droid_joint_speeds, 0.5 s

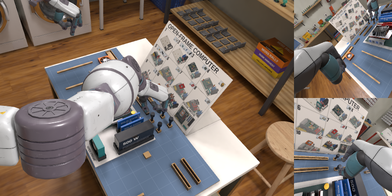R joints 121 32 -119 89 -125 62 -83, 865 -160 94, 0 0 -100, 92 -40 0, 16, tips 21 33 153, 23 83 155, 9 55 93. L joints 133 72 -121 118 67 -44 37, 669 327 183, 0 1 -100, -95 33 0, 0, tips 30 -54 100, 26 -60 154, 8 -54 93. Torso joints 469. Camera 501 -738 926, 33 58 -75, 91 -41 8

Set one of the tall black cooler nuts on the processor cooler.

[-0.05, -0.04, -0.05, -0.05, -0.03, -0.06, 0.04, 0.87, 0.000, 0.000, 0.000, 0.000, 0.000, 0.000, 0.000, 0.000, 0.000, 0.00, 0.00, 0.00, 0.00, 0.00, 0.00, 0.00, 1.00, 0.000, 0.000, 0.000, 0.000, 0.000, 0.000, 0.000, 0.000, 0.000, 0.001]
